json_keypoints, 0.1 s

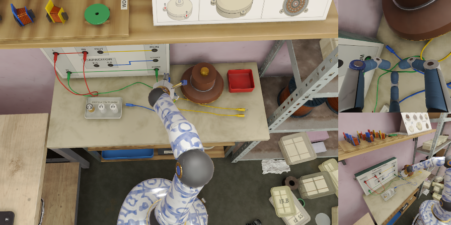R 585 -68 63, 55 -16 -82, -79 20 -58, 21, tips 0 -18 132, 16 9 133, -16 9 133. Base. Camera 55 -16 1129, 36 -4 -93, -13 -99 -1
{"arm": {"points": [518.9, -49.2, 161.1, 601.5, -72.3, 74.8, 569.3, -64.3, 51.4], "thumb": [0.0, -18.4, 132.5], "index": [15.9, 8.9, 132.7], "middle": [-15.9, 9.2, 132.6]}, "base": [0.0, 0.0, 0.000]}

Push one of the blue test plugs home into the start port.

{"arm": {"points": [521.8, -50.3, 154.5, 603.4, -73.9, 67.4, 571.0, -65.2, 44.2], "thumb": [0.0, -18.5, 132.5], "index": [16.1, 8.9, 132.6], "middle": [-16.0, 9.2, 132.6]}}
